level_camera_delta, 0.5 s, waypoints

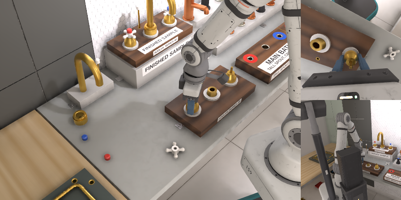R 114 840 795, 0 100 0, -29 -1 -96, 42. Base. Camera 894, -2 71 70, 100 3 0

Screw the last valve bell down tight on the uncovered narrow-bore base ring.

R500499499500633499490 B500500500
